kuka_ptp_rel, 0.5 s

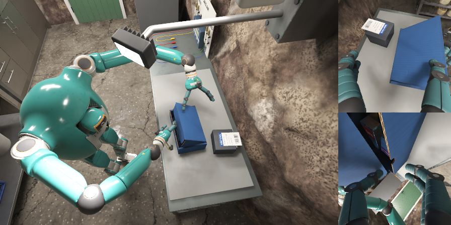R joints 93 42 -98 91 -17 13 -39, 503 97 108, 15 86 -48, -66 -28 -70, 48, tips 0 -34 145, 12 31 146, -12 31 147. L joints 71 59 -45 71 -75 64 -128, 636 213 193, 38 -60 -70, -85 -52 -1, 126, tips 0 84 140, 12 -83 141, -12 -83 142. Torso joints 487. Base. Camera 619 -336 1005, -13 49 -86, 98 21 -3

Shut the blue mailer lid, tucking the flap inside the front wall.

R: PTP_REL {A1 -0.06, A2 0.03, A3 0.04, A4 -0.03, A5 0.00, A6 0.06, A7 -0.03}
R: GRIP(50.6)
L: PTP_REL {A1 -1.45, A2 -0.41, A3 -0.82, A4 2.54, A5 -1.52, A6 -2.35, A7 1.91}
